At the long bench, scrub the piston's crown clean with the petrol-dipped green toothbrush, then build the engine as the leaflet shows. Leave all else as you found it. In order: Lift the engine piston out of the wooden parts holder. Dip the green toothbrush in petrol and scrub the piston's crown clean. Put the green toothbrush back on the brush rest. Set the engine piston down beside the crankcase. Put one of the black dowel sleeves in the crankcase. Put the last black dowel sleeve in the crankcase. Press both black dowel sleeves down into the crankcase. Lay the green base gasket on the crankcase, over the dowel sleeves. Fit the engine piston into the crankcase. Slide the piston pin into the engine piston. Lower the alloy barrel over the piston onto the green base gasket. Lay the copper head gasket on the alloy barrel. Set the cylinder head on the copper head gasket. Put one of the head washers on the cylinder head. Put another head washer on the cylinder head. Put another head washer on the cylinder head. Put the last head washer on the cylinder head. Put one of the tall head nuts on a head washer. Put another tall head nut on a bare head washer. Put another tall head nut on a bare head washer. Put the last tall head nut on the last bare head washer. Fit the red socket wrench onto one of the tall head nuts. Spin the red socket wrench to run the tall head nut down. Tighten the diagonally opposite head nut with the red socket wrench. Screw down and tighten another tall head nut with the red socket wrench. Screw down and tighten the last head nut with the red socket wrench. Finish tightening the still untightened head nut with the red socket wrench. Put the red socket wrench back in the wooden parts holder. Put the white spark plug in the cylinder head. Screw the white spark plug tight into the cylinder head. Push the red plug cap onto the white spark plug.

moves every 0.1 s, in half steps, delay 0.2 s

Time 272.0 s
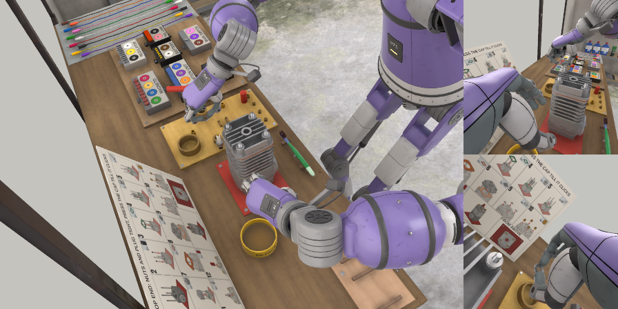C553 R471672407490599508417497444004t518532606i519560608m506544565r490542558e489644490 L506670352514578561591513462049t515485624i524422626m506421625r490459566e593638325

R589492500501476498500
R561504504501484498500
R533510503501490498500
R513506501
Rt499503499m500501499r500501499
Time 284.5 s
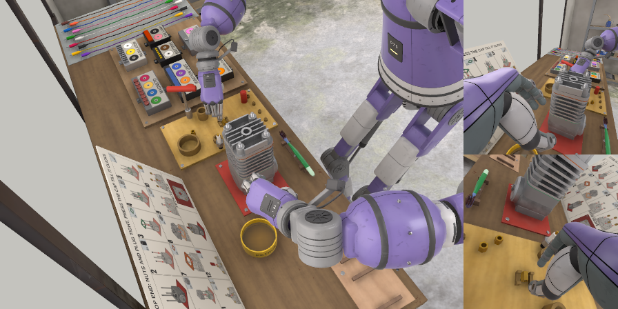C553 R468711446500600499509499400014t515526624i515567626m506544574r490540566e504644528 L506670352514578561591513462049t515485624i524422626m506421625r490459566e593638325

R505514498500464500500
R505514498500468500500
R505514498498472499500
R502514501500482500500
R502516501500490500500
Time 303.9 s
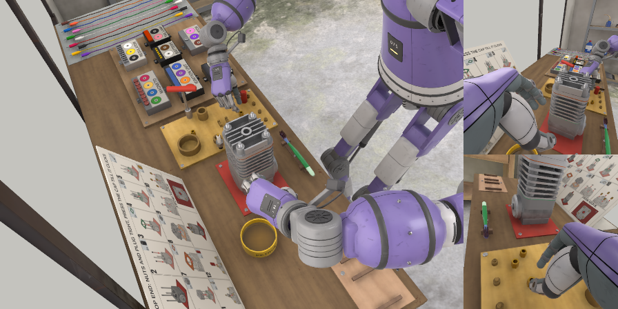C553 R482711454528596490484495401010t515529624i515565625m506544574r490541566e514646537 L506670352514578561591514462049t515485624i524422626m506421625r490459566e593638325

R502494501502484531500
R503496499502488527500
R503500499502492516500
R502502501501496507500
hold
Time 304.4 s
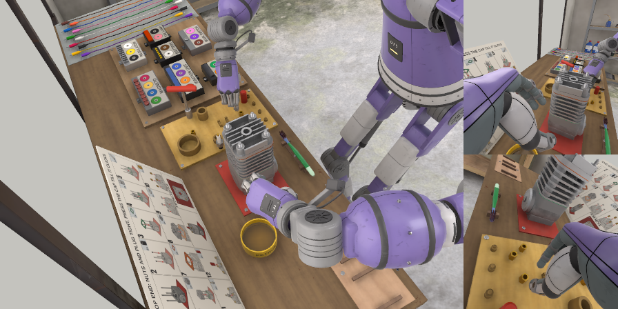C553 R481710454502600495499495400010t515528624i515565625m506543574r490541566e515642540 L506670352514578561591514462049t515485624i524422626m506421625r490459566e593638325

R500500500
hold
R500502500
R505512498500506500500
R512522496500512500500
R514532497500510500500
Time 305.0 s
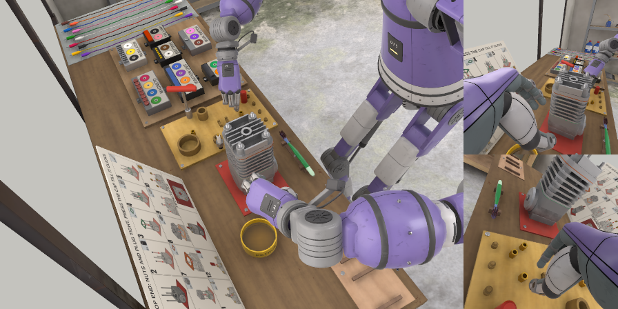C553 R482711454500600496499496400010t515528624i515565625m506543574r490541566e515643540 L506670352514578561591514462049t515485624i524422626m506421625r490459566e593638325

R509536499500508500500
R504534500e500510496
R500524500
R498512499
hold
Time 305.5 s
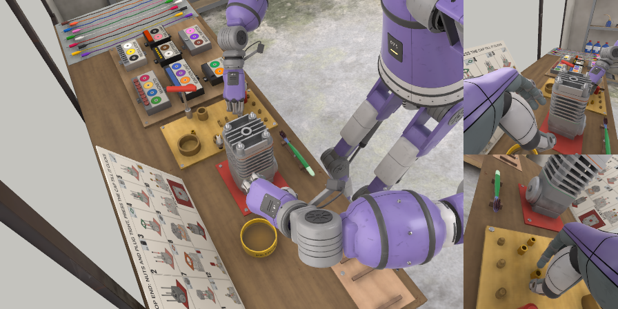C553 R484720453500600496492496400010t515528624i515565625m506543574r490541566e516645540 L506670352514578561591513462049t515485624i524422626m506421625r490459566e593638325

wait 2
Rt500505500i500496500
hold
Rt500505500i500496500
Rt500505500i500496500
Rt500505500i500496500
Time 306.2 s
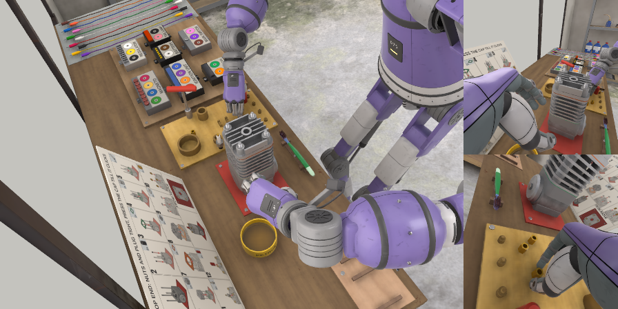C553 R484720453500600496492496400005t515532624i516562625m506543574r490541566e516646539 L506670352514578561591514462049t515485624i524422626m506421625r490459566e593638325

Rt500505500i500495500
Rt500504499i500497499
Rt501510496i502491496m500500498r500500498
Rt502516494i503485494m500500497r500500497
Rt502518494i503484494m500500497
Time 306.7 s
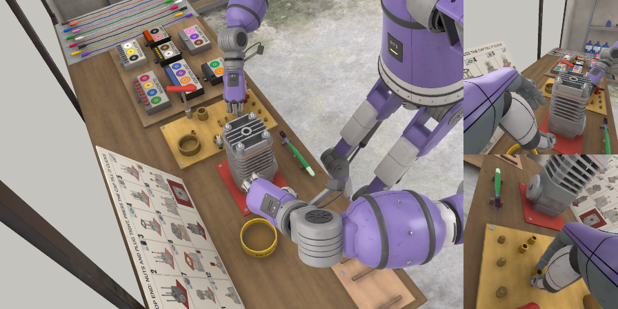C553 R484720453500600496492496400001t515534625i516559626m506543574r490541566e516646539 L506670352514578561591514462049t515485624i524422626m506421625r490459566e593638325

Rt502517494m500500497r500500497
Rm500500497r500500497
R500492500m500500497
R500478500m500500497r500500497
R499464497
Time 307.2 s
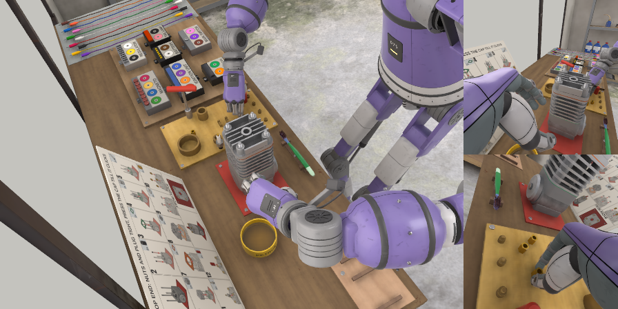C553 R484720453500600496492496400000t515536624i517558625m506544570r490541561e516645540 L506670352514578561591514462049t515485624i524422626m506421625r490459566e593638325

R500454494500502500500m500500497r500501497
R501442481500504500500
R501424461500508500500m500500497r500501498
R504412443500510500500
R506404429500512500500
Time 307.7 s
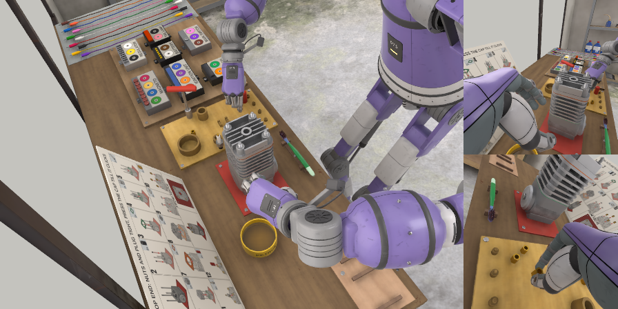C553 R484707450500600496490496401000t515536624i517558625m506544566r490542558e514641540 L506670352514578561591514462049t515485624i524422626m506421625r490459566e593638325

R504406422500512500500m500501498r500501499
R504408417500512500500
R505412414500512500500
R506414407500512500500
R507422405500512500500
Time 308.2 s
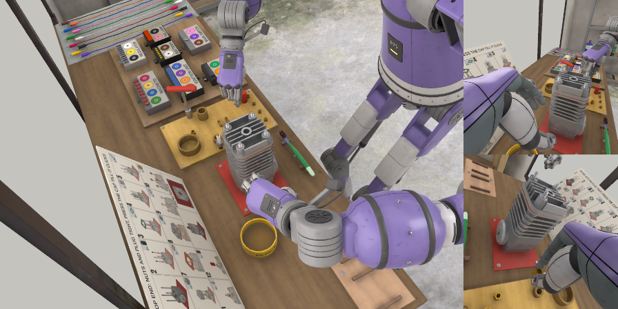C553 R485682430499600496479496402001t515536624i517558625m506545563r490543556e504648525 L506670352514578560591513462049t515485624i524422626m506421625r490459566e593638325

R507426399498512499500
R508432393498512499500
R507444388500512500500
R506466390499510502500
R507494399499510502500
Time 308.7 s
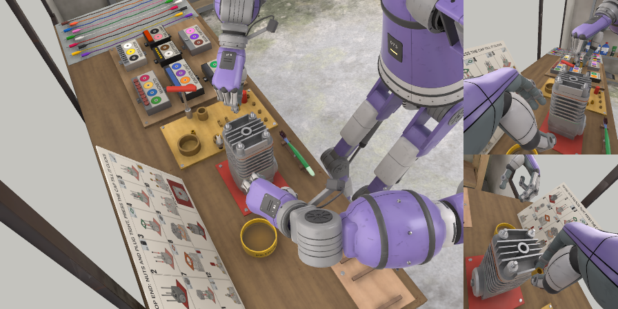C553 R487662403499600496468496405001t515536624i517558625m506545562r490543556e491648491 L506670352514578560591513462049t515485624i524422626m506421625r490459566e593638325

R506518422500508500500
R503532460500506500500t503516494
R500528485
hold
R500504500
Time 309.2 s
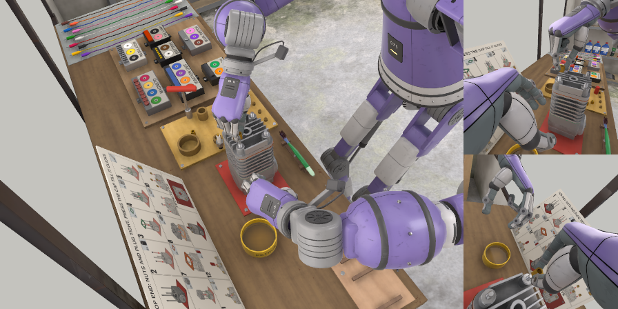C553 R488664383499600497461496408001t515536624i517558625m506545562r490543556e492649475 L506670352514578560591513462049t515485624i524422626m506421625r490459566e593638325

hold
hold
R499502502
R499504502
R500504500
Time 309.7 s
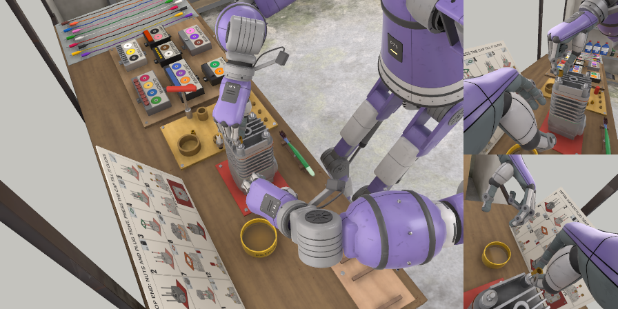C553 R488665383498600496461496408001t516536624i517558625m506545562r490543556e492650475 L506670352514578561591514462049t515485624i524422626m506421625r490459566e593638325

R500504500
R500504500
R500506500
hold
R500504500
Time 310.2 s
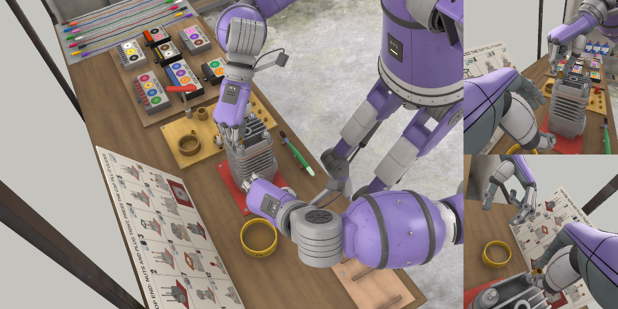C553 R488666383498600496461496408001t516536624i517558625m506545562r490543556e493650476 L506670352514578561591513462049t515485624i524422626m506421625r490459566e593638325

hold
hold
hold
R500502500500506500500e498496504
R500506500500514500500
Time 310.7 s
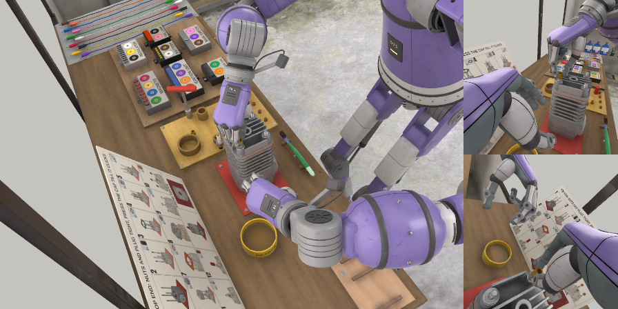C553 R488667383498600496461496408001t516536624i517558625m506545562r490543556e493650476 L506670352514578561591514462049t515485624i524422626m506421625r490459566e593638325

R500506500500526500500
R502506501500538500500
R502502501500552500500
R500502500500560500500
R500502500502564501500
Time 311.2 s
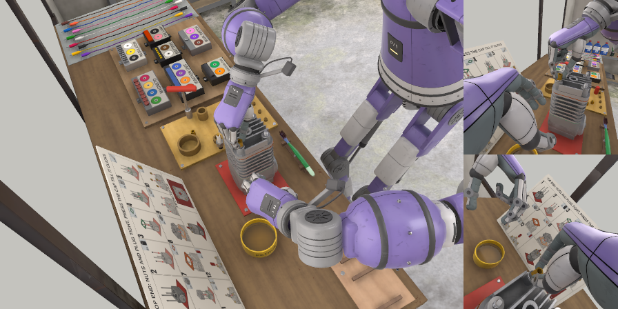C553 R488668383497600496437496423000t515536624i517559625m506545562r490543556e494652472 L506670352514578561591513462049t515485624i524422626m506421625r490459566e593638325

R502502501502562501500e508492449
R500502500500558500500t504515495e498474458
R500502500500548500500e492466466
R500502500500528500500
hold
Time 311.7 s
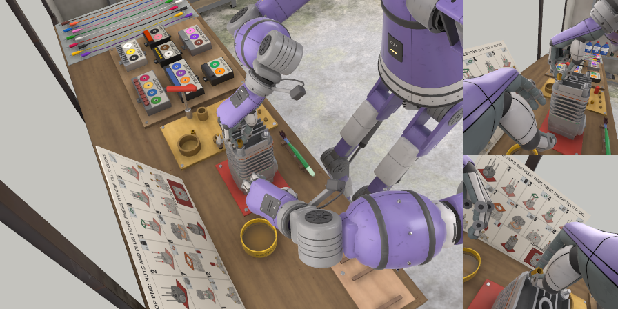C553 R488668383496600498406496467001t516536624i517558625m506545562r490543556e495648461 L506670352514578560591514462049t515485624i524422626m506421625r490459566e593638325

hold
Rt501512496i501488495
Rt500504499i500496499
Rt500499500i500501500
R500502500500500500500t500499500
